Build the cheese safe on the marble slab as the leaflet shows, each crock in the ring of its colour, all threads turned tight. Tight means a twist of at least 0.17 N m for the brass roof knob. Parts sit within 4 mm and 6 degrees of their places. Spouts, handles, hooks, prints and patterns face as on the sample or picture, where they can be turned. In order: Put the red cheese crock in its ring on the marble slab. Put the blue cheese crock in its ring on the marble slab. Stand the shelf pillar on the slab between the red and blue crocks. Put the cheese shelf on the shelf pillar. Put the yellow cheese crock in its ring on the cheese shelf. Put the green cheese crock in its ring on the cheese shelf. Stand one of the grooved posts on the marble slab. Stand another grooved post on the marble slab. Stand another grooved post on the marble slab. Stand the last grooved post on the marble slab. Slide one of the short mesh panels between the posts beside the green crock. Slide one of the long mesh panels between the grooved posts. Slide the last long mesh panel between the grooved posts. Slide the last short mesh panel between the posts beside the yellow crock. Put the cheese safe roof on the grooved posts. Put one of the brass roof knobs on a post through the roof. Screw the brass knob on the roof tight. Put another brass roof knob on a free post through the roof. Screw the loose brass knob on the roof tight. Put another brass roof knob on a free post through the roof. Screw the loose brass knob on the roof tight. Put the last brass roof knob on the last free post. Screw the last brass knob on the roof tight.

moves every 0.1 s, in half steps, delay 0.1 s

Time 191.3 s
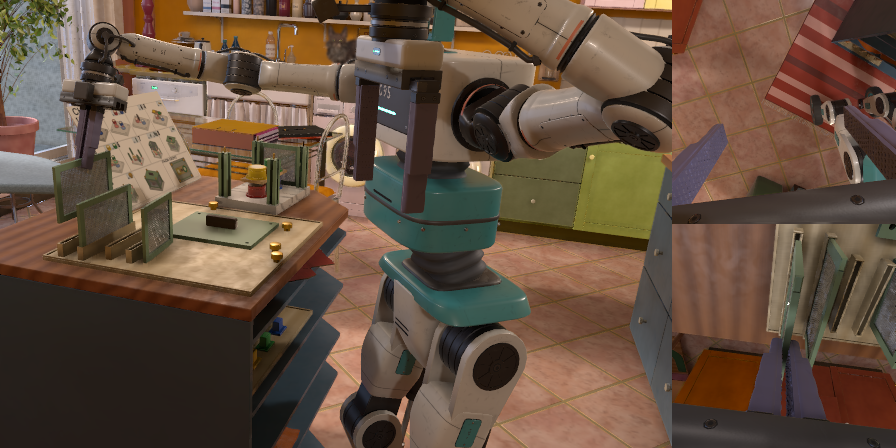C519 R373576562490594467596500471006e450531609 L516547426500600500466500594128e580513405

R525426523496500499500
R544450541493500499500
R560470556491502498500
R571484565491502498500
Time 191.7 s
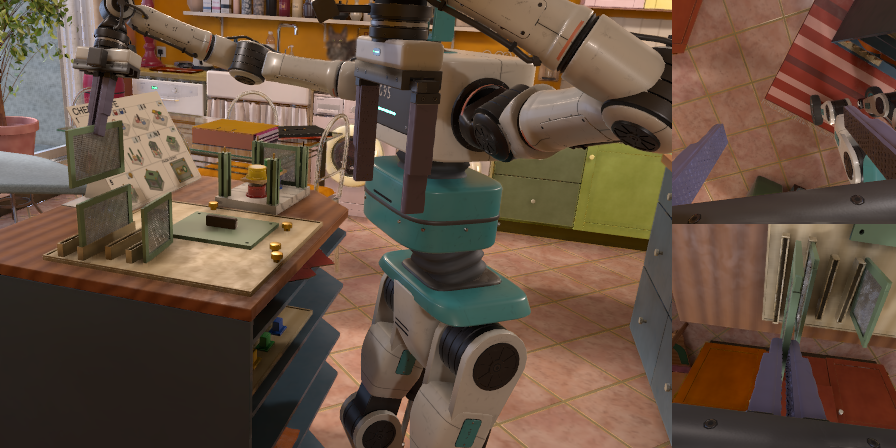C519 R382560571489592463595499470006e454526622 L516547426500600500466500594128e580513405

R577490567490502500500
R578492568490502500500
R579492571491502498500
R577494573494502498500
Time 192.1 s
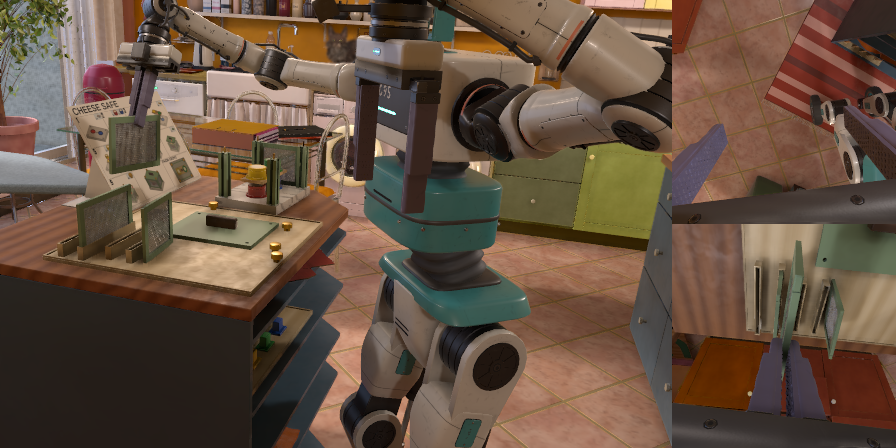C519 R399558586488590457595498468006e468531645 L516547427500600500466500594128e580513405

R576494572496502499500
R577492570496502502500
R579492571
R577492573
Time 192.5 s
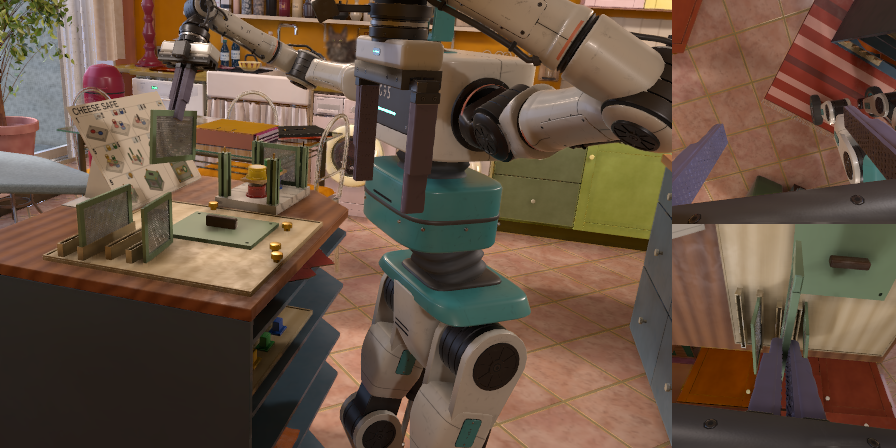C519 R417556602485588455594499466006e488530660 L516547427500600500466500594128e580513405

R575492573500500500500
R575492573502502501500e592492536
R577492573e591500527
R577494573503500500500
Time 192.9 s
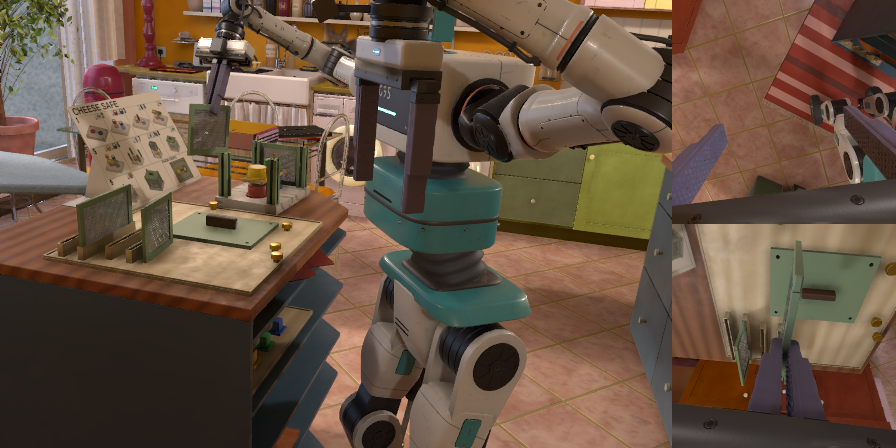C519 R434555618484588456594500465006e509528668 L516547426500600500466500594128e580513405

R576494574506500499500
R576494574507500498500
R577492573508500496500
R576492574508500496500e575484496
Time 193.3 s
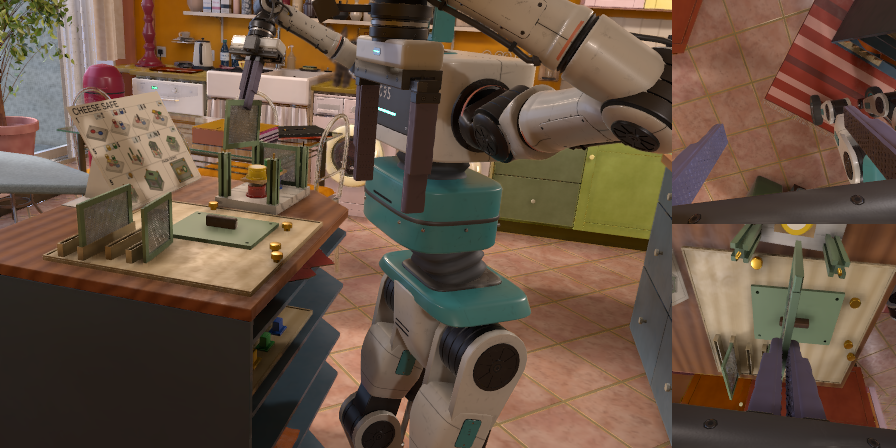C519 R451553635484590460594501465006e527528670 L516547426500600500466500594128e580513405

R576494574508500496500e583464490
R576496572509500495500e585446481
R570502566509500495500e576446476
R554512551508500496500e555468480
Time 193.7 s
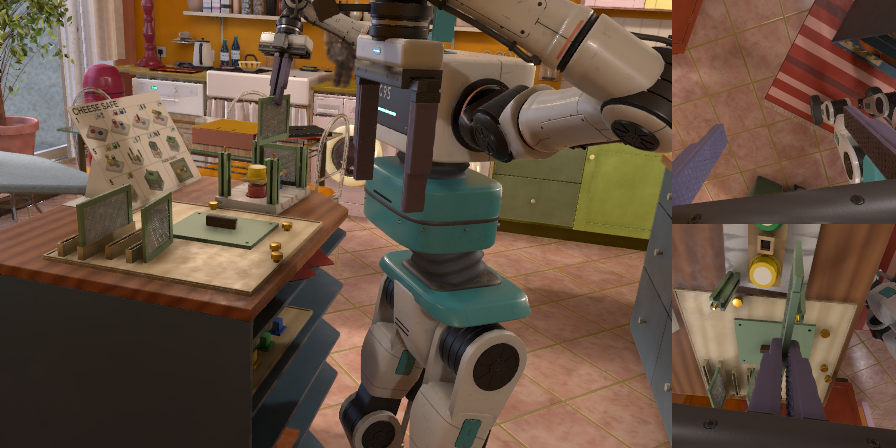C519 R468552650487593466594500465006e546518666 L516547426500600500466500594128e579513405

R537522537
R521526522
R508522509501500498500
R502512501
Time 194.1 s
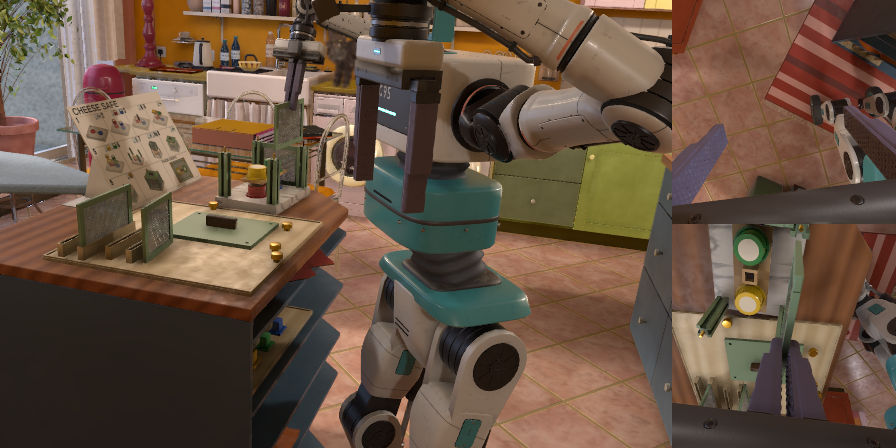C519 R473557656488594468594500465006e551518664 L516547427500600500466500594128e580513405

hold
hold
R500506500506500499500
R498514499508502499500
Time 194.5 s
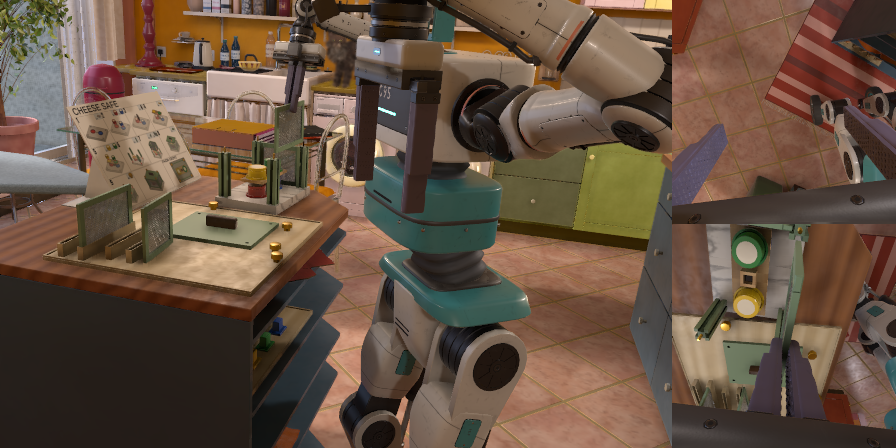C519 R473558656488595469594500465006e552518664 L516547427500600500466500594128e580513405

R498516499
R501516498501500498500
R500510497
R498504496
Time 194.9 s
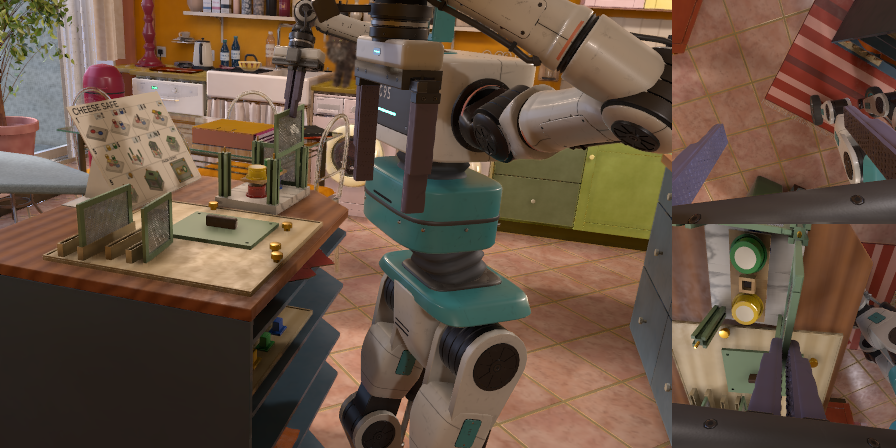C519 R473562655489595472593500464006e552517664 L516547427500600500466500594128e580513405

R500504500496500502500
R502506504492500504500
R501504506
R500502503
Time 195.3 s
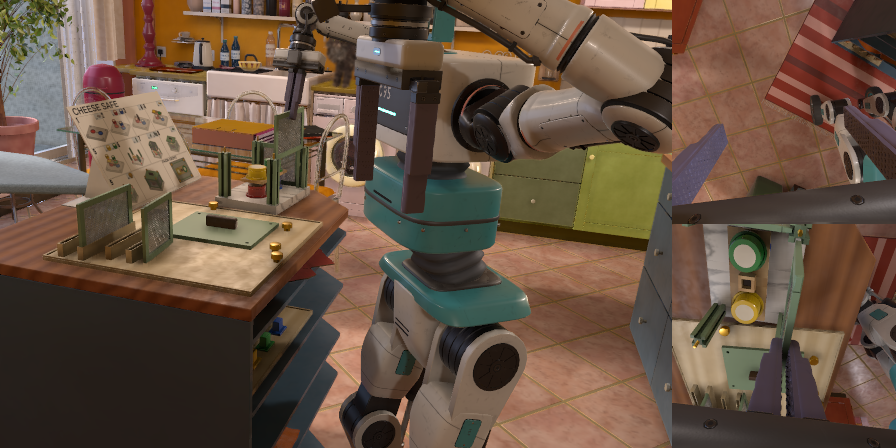C519 R473563656487594468593501464006e553519664 L516546427500600500466500594128e580513405

hold
hold
R500518500
R500538500
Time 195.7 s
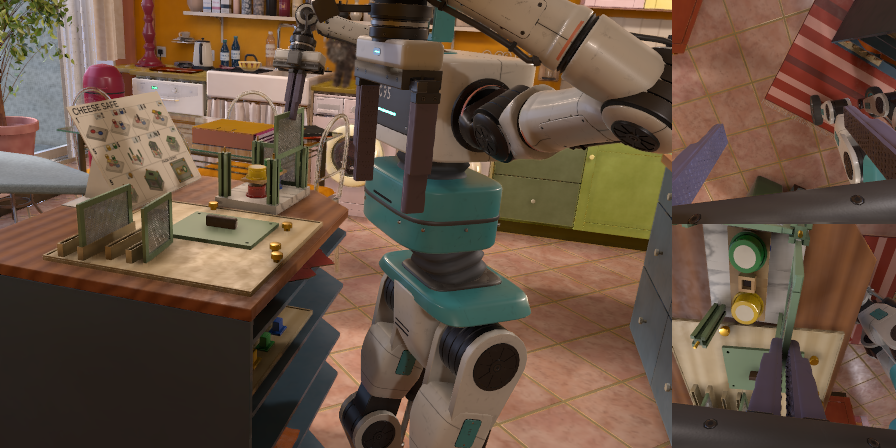C519 R473564656487594469593501464006e553519664 L516547426500600500466500594128e580513405

R500560500e508518499
R502576501e508522499
R500582503500500500500e508520499
R500578503e502518501
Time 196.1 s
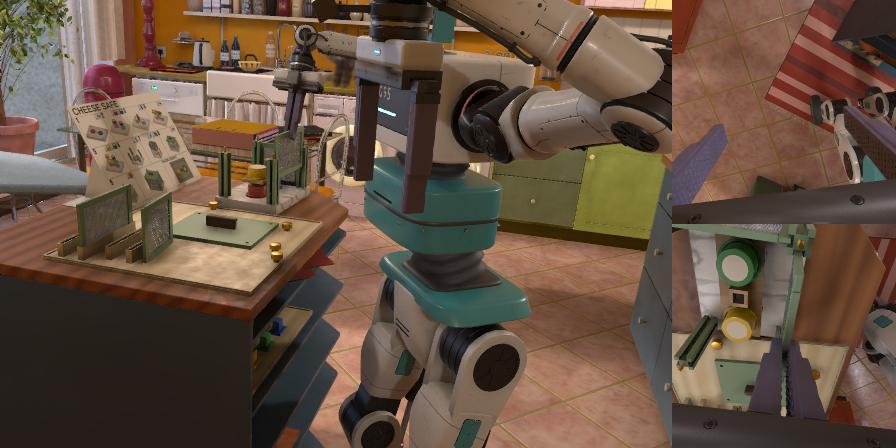C519 R473580656488594468593500464006e555523663 L516547426500600500466500594128e579513405

R500562500e499514502
R500544500e503510500
R502526501
R502514501
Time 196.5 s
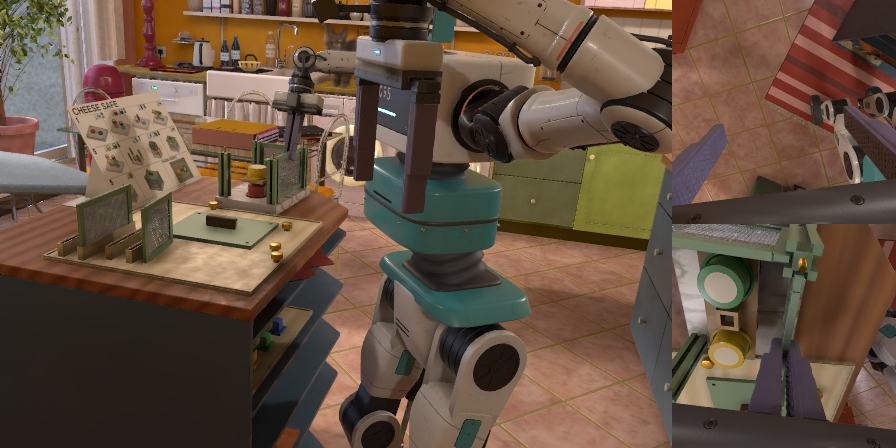C519 R473591656487594468593500464006e556526664 L516547426500600500466500594128e579513405

R500506500501500498500
hold
hold
R500504500501500498500
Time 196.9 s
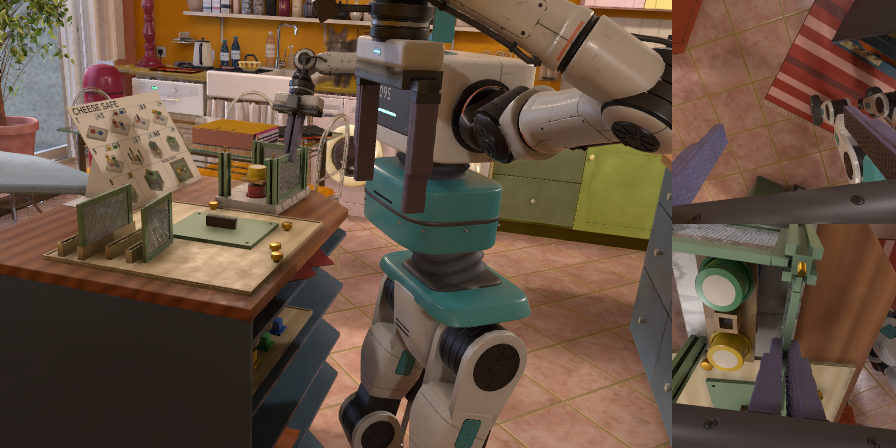C519 R473591656487594468593500464006e555526664 L516547426500600500466500594128e579513405

R501500498500500500515
hold
hold
hold
R500498500
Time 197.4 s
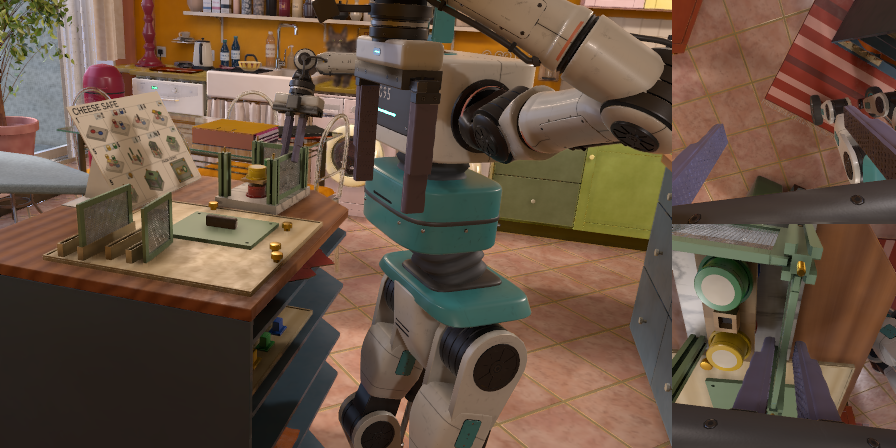C519 R473591656487594468593500464021e556526663 L516547426500600500466500594128e579513405

R500488500
R498474499
R495460496
R490448490e493490502
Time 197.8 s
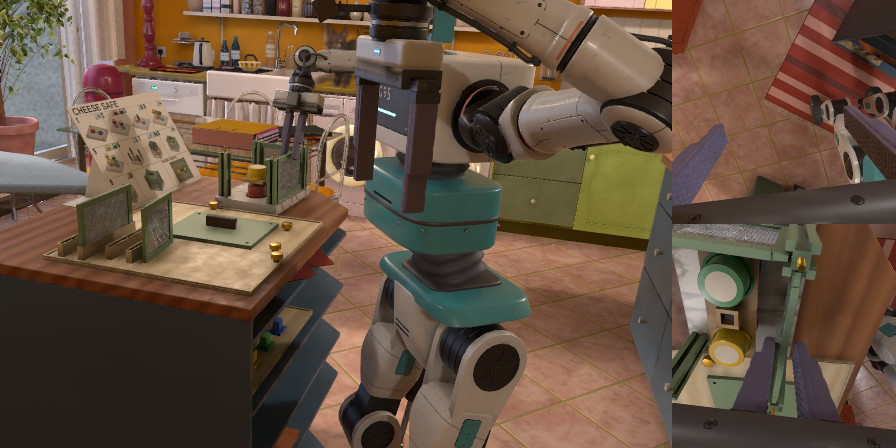C519 R473587656487594468593500464021e555524663 L516547427500600500466500594128e579513405

R476454473499500502500e478496508
R460466455496498502503e467496512
R443484436494498501500e451498517
R432500425494498501500e438506519
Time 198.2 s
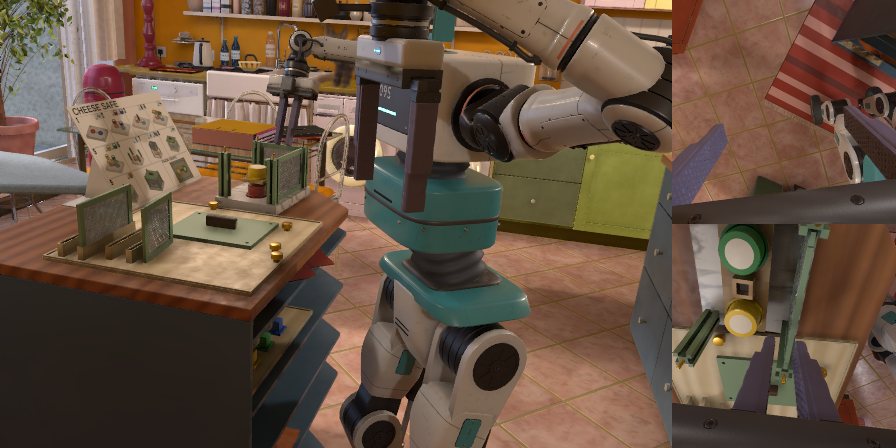C519 R466578648487593466594501465021e548523666 L516547427500600500466500594128e579513405

R426506420493498502500
R427508418493498502500
R427506418495498503500
R427506418495498503500e418512506
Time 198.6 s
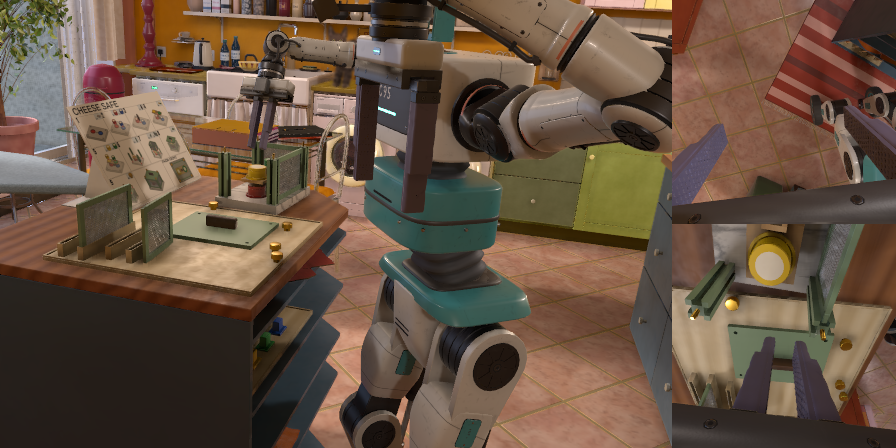C519 R450579630487592462594500466023e531524669 L516547427500600500466500594128e580513405

R427506418493500502500e416518502
R426504420492500504500e410518494
R426506420492498504500
R427506418495498503500
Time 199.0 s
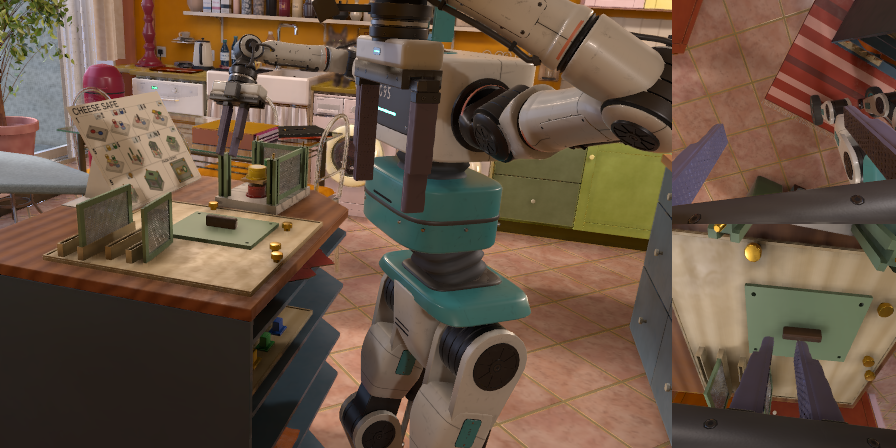C519 R434580612486589457595499467024e510528668 L516546427500600500466500594128e580513405

R427506418495498503500
R426506420495498503500
R426506420493500502500
R426506420493500502500
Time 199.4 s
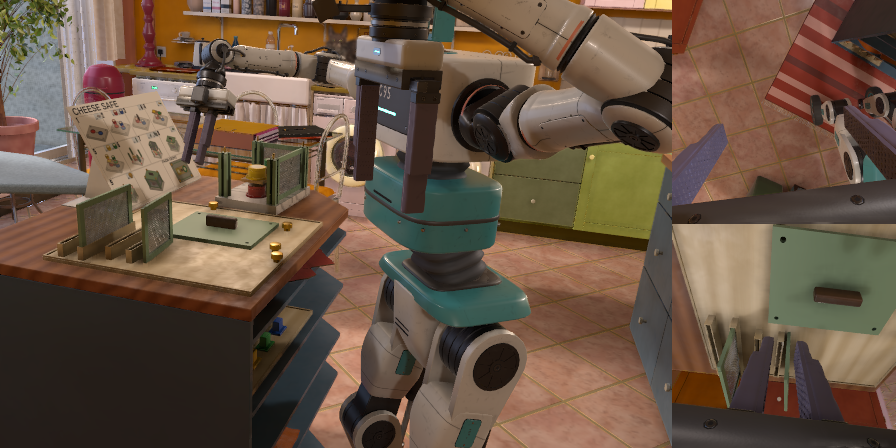C519 R417582594485587453595499469024e489532661 L516547427500600500466500594128e580513405

R427506418493498505500
R427506418493498505500
R426504420495500503500
R428504421495500503500e432506435
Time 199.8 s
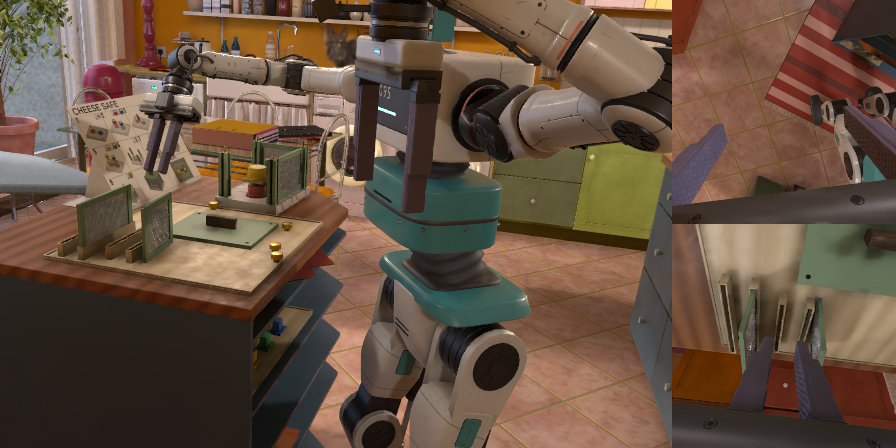C519 R401583576485585449596499471024e472537648 L516547427500600500466500594128e580513405

R432504428495498503500e442502435
R441502437495498503500e452506438
R457504455e466506452
R473504473
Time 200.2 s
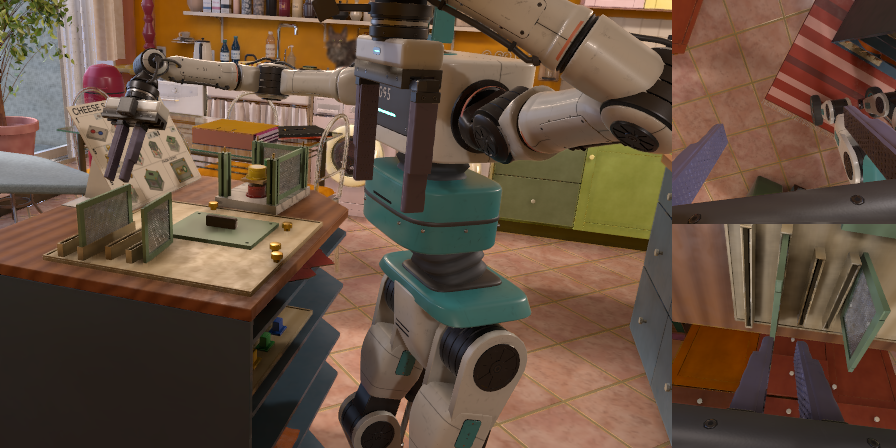C519 R387584560485582445596499472024e460538634 L516546426500600500466500594128e579513405

R486500489
R495498496499500502500
hold
hold
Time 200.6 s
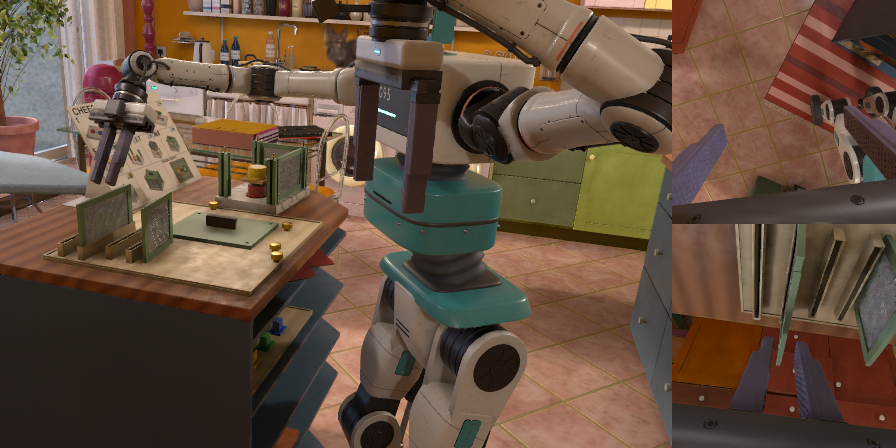C519 R384584557484582445596500472024e459538632 L516547427500600500466500594128e579513405

R500504503
R500510503
R500522503499502502500
R500534503
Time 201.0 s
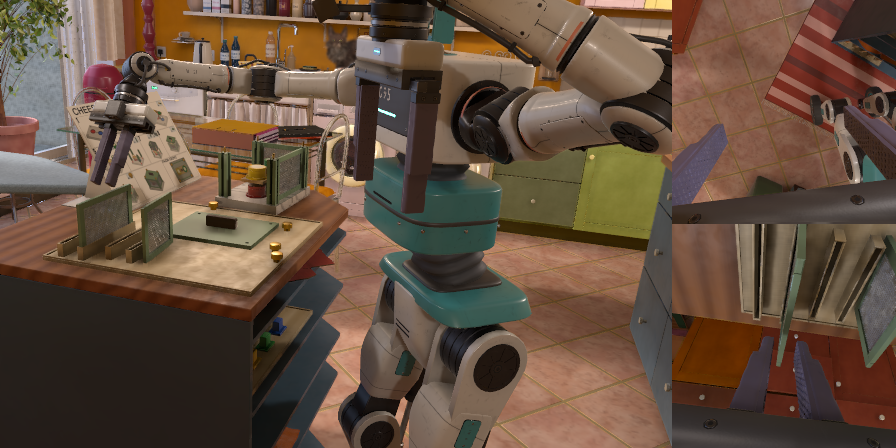C519 R384586558484582445596500472024e460539633 L516547426500600500466500594128e579513405

R499538502500500500500
R500536500
R501526498
R500516500
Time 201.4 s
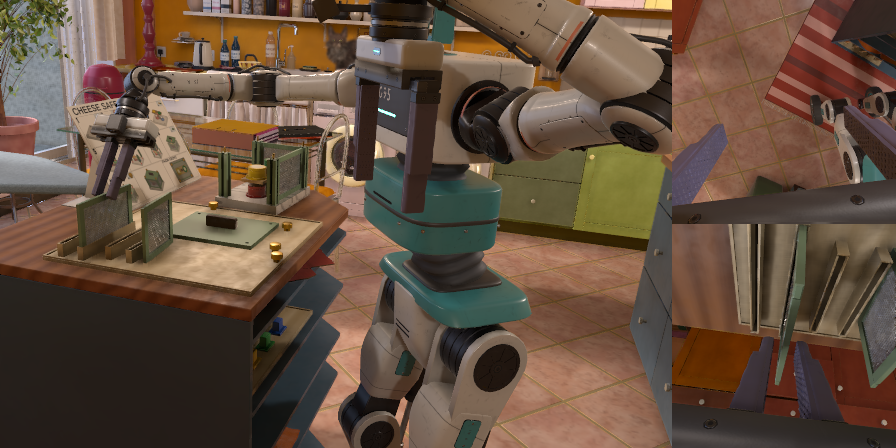C519 R384593558484582445596500472024e460541633 L516547426500600500466500594128e579513405

R499506502
R500502500
R500500500500500500477
hold
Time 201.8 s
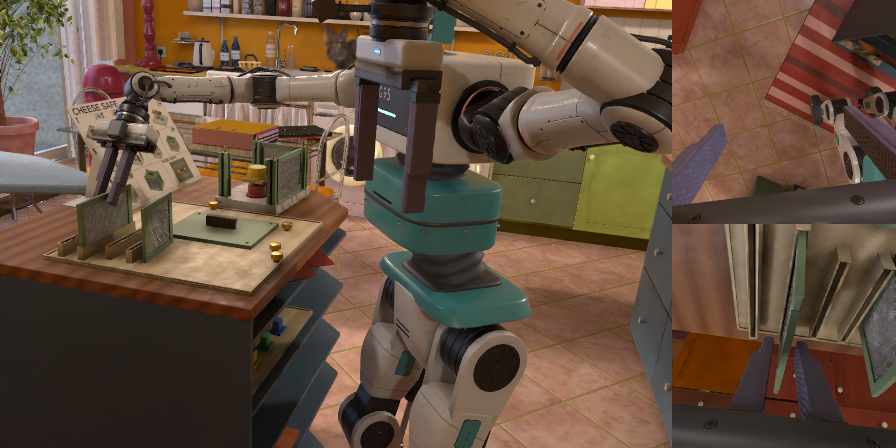C519 R384595558484582445596500472024e460542633 L516547426500600500466500594128e579513405

hold
hold
hold
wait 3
R500488500
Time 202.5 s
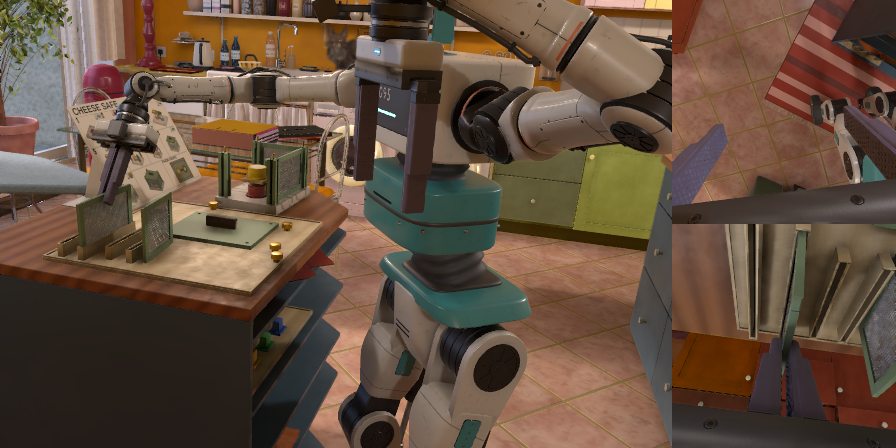C519 R384595558484582445596500472006e460542633 L516547426500600500466500594128e579513405

R500474500
R500454500
R500436500
R500418500
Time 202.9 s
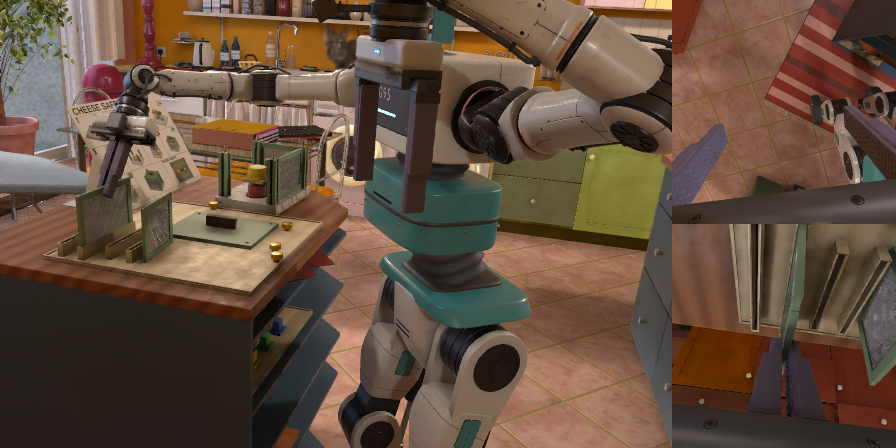C519 R384588558483582445596500471006e460539633 L516547427500600500466500594128e579513405

R501408498
R501400498
R500398500
R500404500
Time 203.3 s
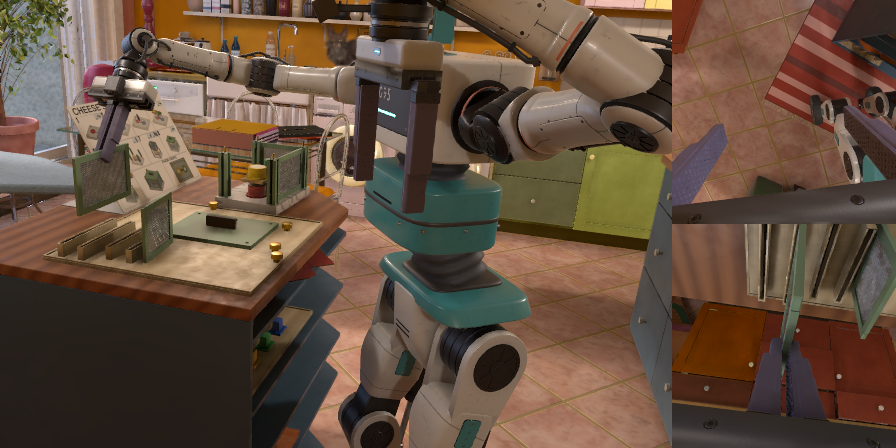C519 R384567558484582445596500471006e458531631 L516547426500600500466500594128e579513405

R500416500
R500438500
R500462500
R498482499
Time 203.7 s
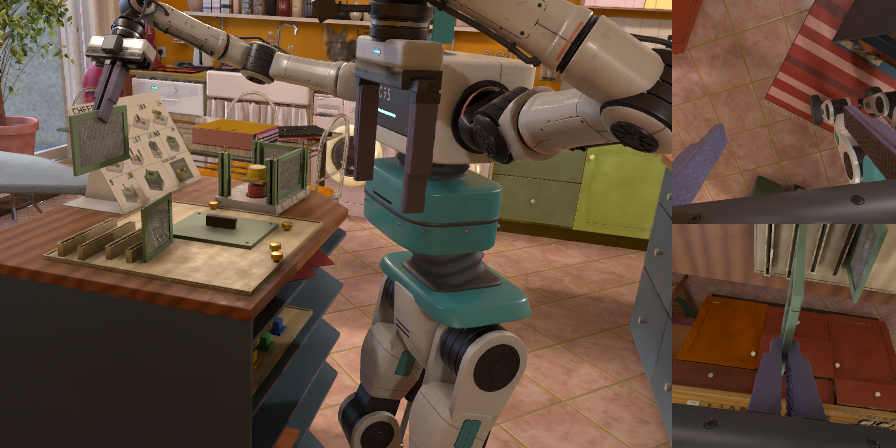C519 R384550558484582445596500471006e456525627 L516547426500600500466500594128e579513405

hold
R500500500
hold
B500500499
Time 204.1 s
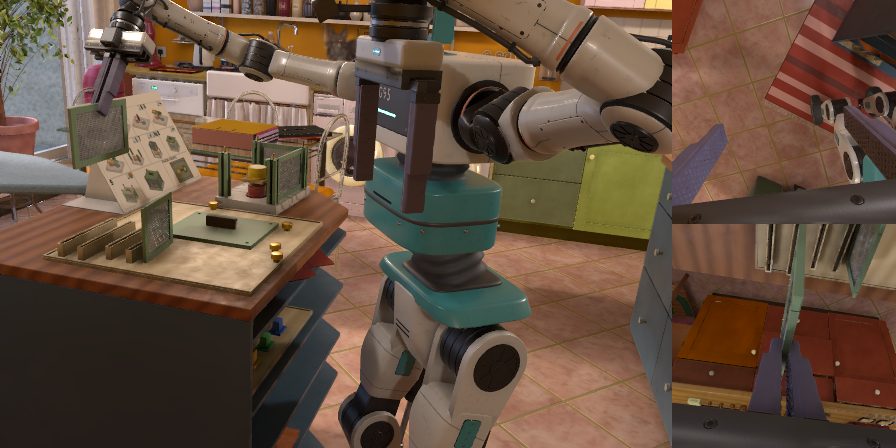C519 R384549558484582445596500472006e456524627 L516547426500600500466500594128e579513405

B500500492
B500500480
R500500503 B500500465
B500500452
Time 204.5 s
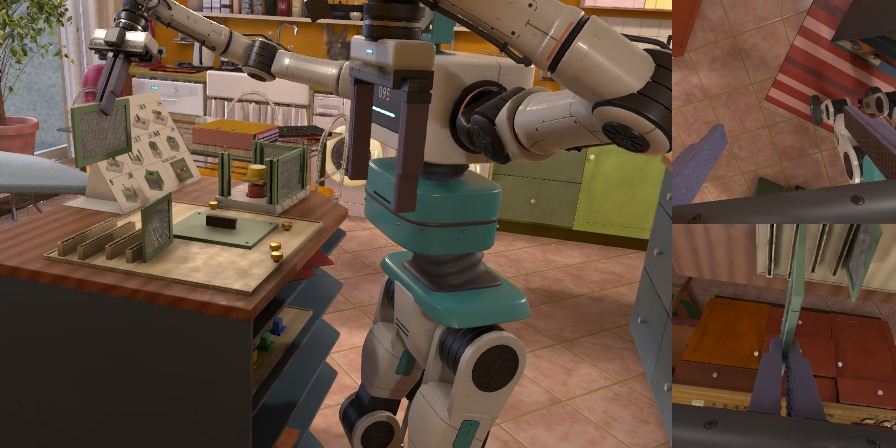C519 R385549565481582446595500468006e462524633 L511547428500600500470500595128e571513404

R499500504 L497500503 B500500442
B500500435
B500500430
R502500501 B500500429
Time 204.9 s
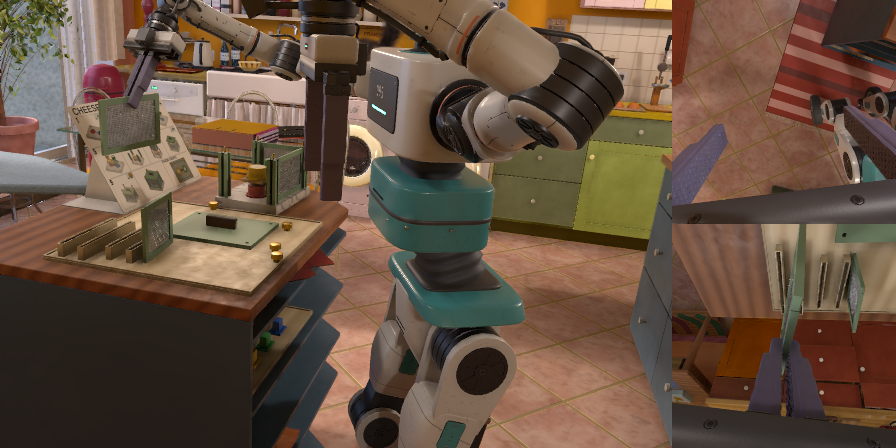C519 R393549597471582450587500450006e482524650 L491547439500600500488500599128e544513404

B500500432
B500500437
B500500445
R500500497 B500500456
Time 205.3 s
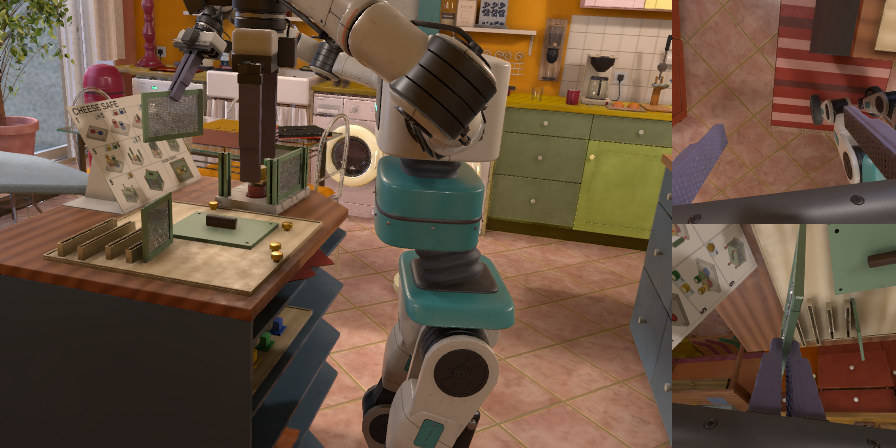C519 R409549630462582457575500434006e506524663 L472547455500600500509500600128e517513409

B500500468
R498500496 L500500497 B500500482
hold
R498498496 L501500496
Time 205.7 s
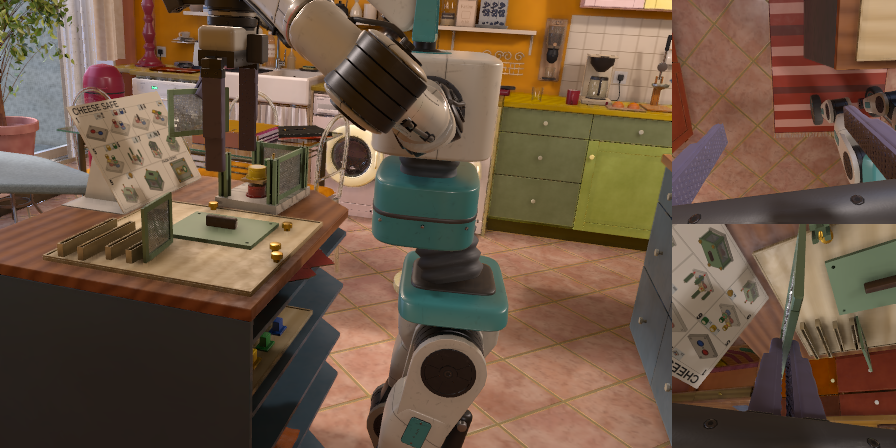C519 R416549642458582460569500428006e513525666 L465547462500600500517500599128e509513412

L501500498
hold
hold
hold
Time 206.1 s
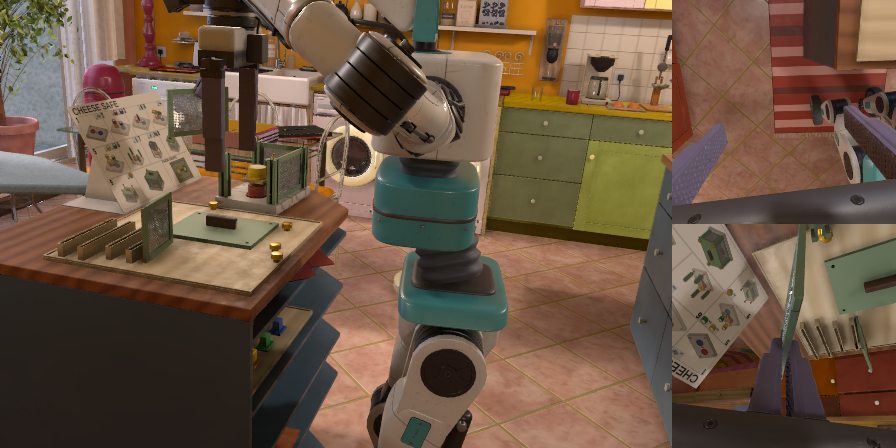C519 R416549641459582460569500428006e513524666 L465547462500600500517500599128e510513412

R500500500
hold
hold
R507502508500496500500
R516502518500492500500
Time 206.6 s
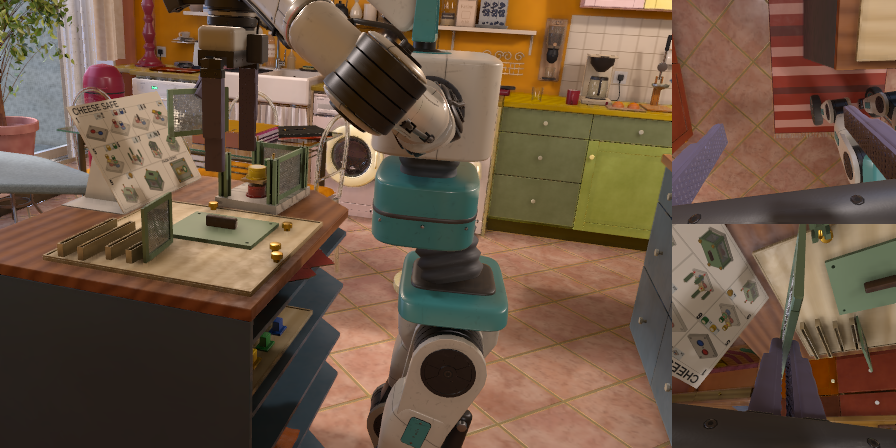C519 R417549642459582460570500429006e513524666 L465547462500600500517500599128e510513412

R530504532500484500500
R542508547500478500500
R550512556500474500500
R553514561501470498500
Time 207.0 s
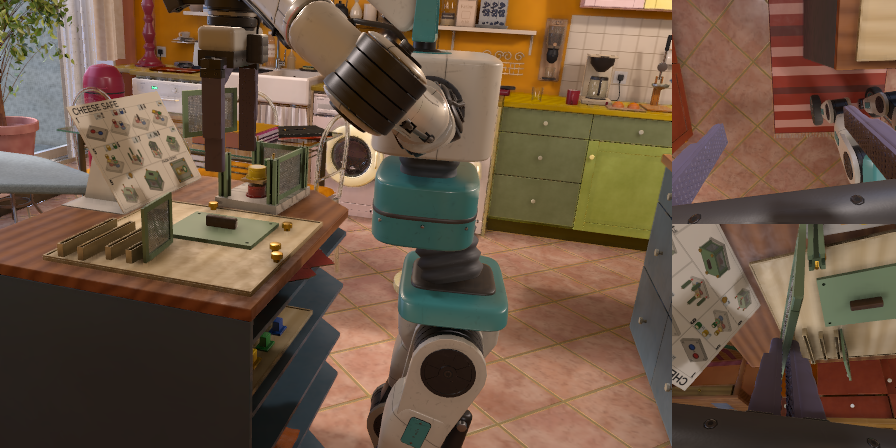C519 R424550650464582455579500438006e515525667 L465547462500600500517500599128e510513412

R555512562501468498500
R553512561501470498500
R547518550501476498500
R535522536500482500500
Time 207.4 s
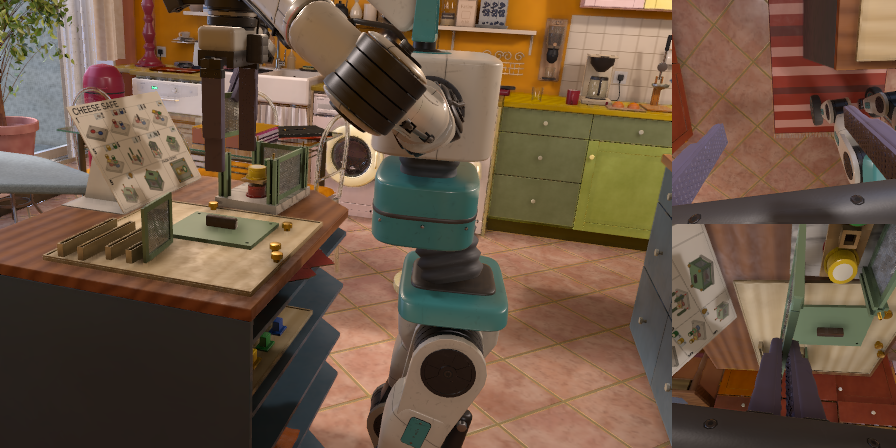C519 R436553663476582448591500458006e516524667 L465547462500600500517500599128e510513412

R520520524500488500500
R510516513
R505510504503498500500
R502504501
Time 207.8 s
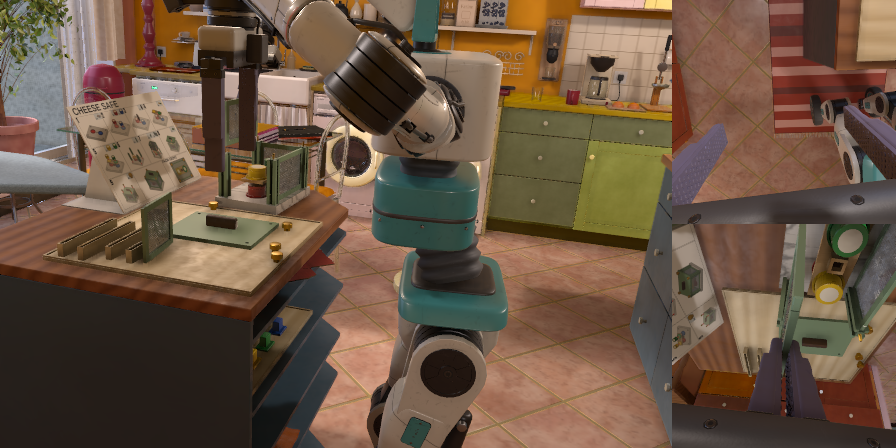C519 R440558668480582446594500465006e515524667 L465547462500600500517500599128e510513412

hold
hold
R497506497504500498500
R497512497507500498500
R498516499
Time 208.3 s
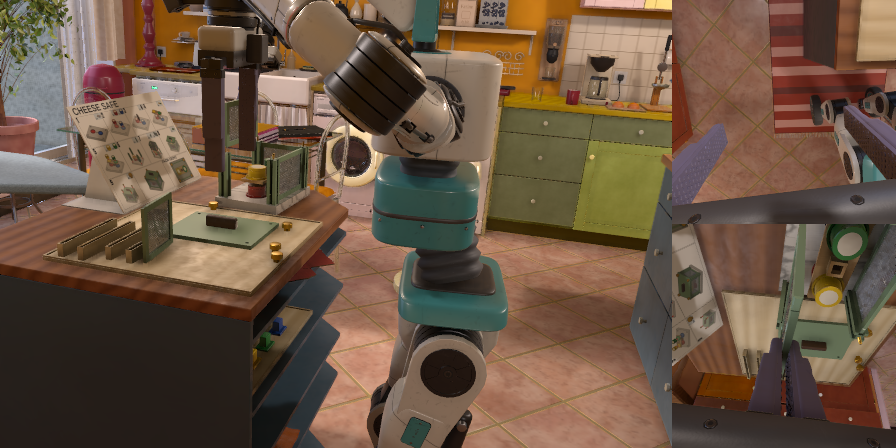C519 R440559668481583448594500465006e515525667 L465547462500600500517500599128e510513412

R500516500501502498500
R500510497
R498504493500500500500
R498504499496500502500
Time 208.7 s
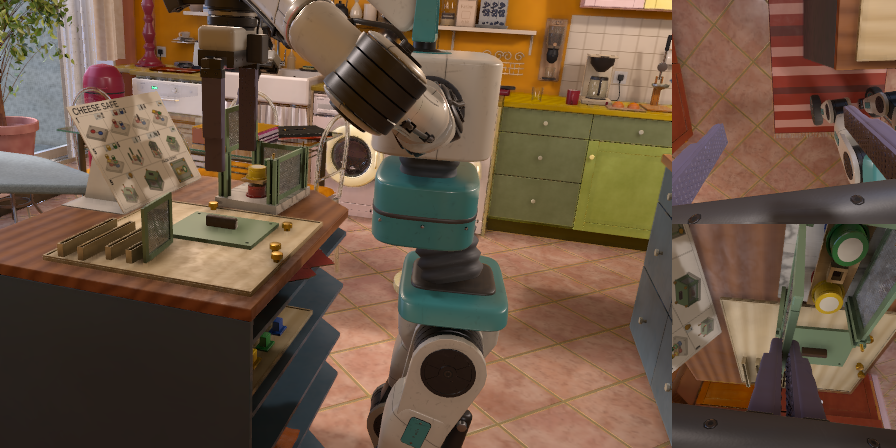C519 R439561667481584449593500464006e516526668 L465547462500600500517500599128e510513412

R501504506492500504500
R502504507
hold
R500500500
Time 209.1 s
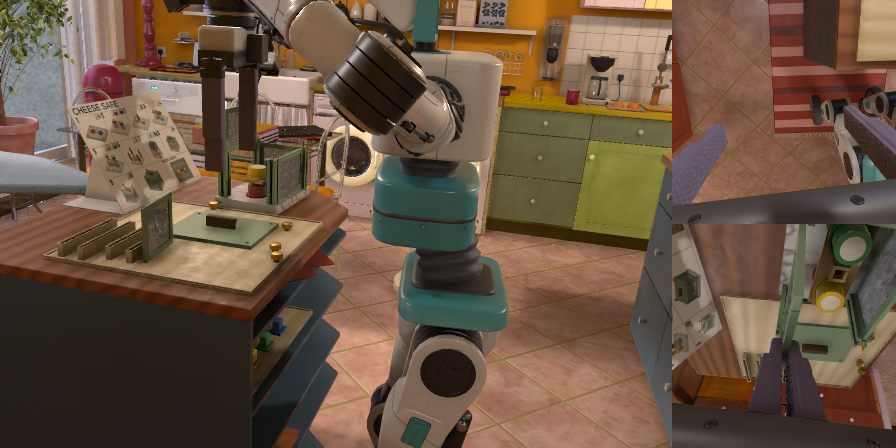C519 R440562668480582446593500464006e516527668 L465547462500600500517500599128e510513412

hold
R500502500
R500518500
R500540500
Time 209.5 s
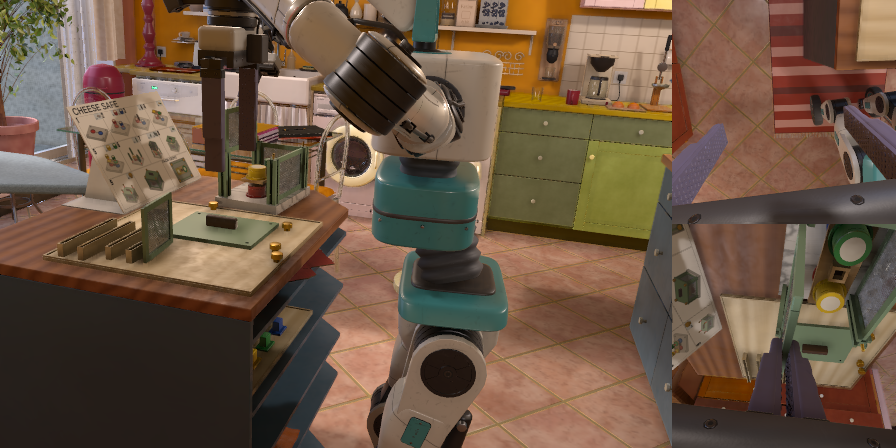C519 R440562668480582446593500464006e516527668 L465547462500600500517500599128e510513412

R502562501
R502578501
R500584500
R500580500
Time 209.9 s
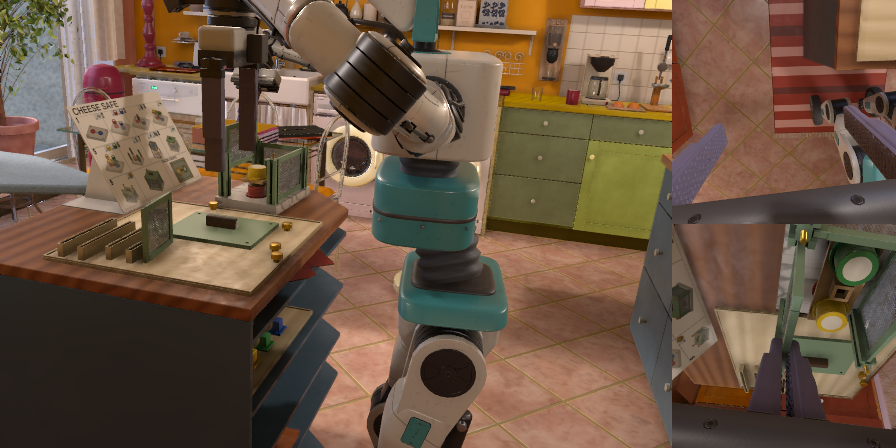C519 R440578668480582446593500464006e520535670 L465547462500600500517500599128e510513412

R500562503
R500542503
R500526500501500498500
R500516500
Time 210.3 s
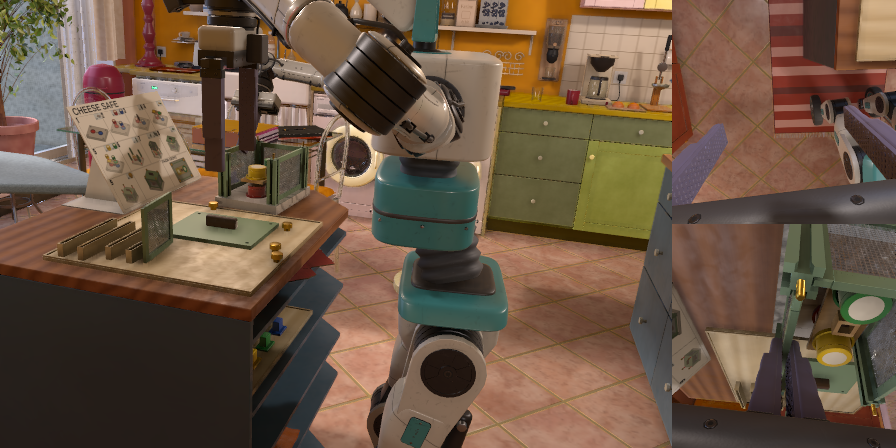C519 R440590668480582446593500464006e520540670 L465547462500600500517500599128e510513412

hold
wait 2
R500504500
R500500500500500500515
hold
